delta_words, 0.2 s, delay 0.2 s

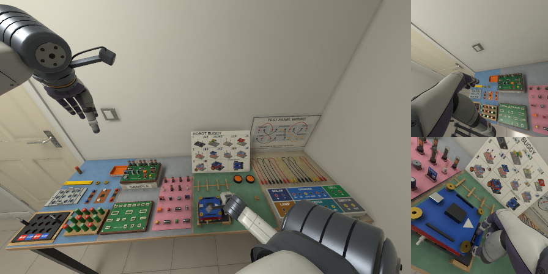R 102 724 382, 4 100 -1, -8 1 100, 16, tips 13 22 124, 17 62 124, 6 44 67, -10 41 62, -21 39 55. L -335 196 365, 0 100 0, 61 0 -80, 96, tips 15 12 123, 21 -106 124, 4 -106 125, -13 -107 122, -28 -104 102. Base. Camera 786, 0 57 82, 100 0 0

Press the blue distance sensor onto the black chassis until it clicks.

R right 1 away 3 tipaway 0 open 21t501490500i498522502m500500507r500500503l500499504 L down 1 away 2 tipaway 0 B500500500
